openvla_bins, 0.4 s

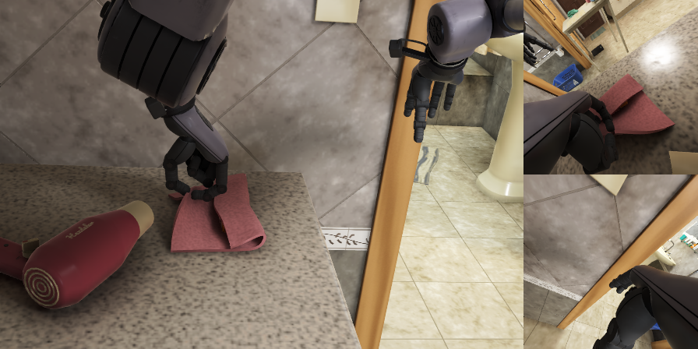R 266 -89 1129, -8 89 44, 14 -43 89, 96, tips 15 -12 123, 26 105 124, 5 106 125, -16 106 122, -40 102 103. L -110 33 971, -33 87 37, -92 -22 -32, 0, tips 16 -40 108, 22 -57 109, 5 -45 63, -12 -43 56, -28 -40 51. Camera 506, 8 -89 -44

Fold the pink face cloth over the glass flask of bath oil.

128 128 128 128 128 128 255 128 128 128 128 128 128 128 128 128 128 128 128 128 128 128 150 114 126 128 127 130 1 128 128 128 128 129 128 128 128 128 128 128 128 128 128 128
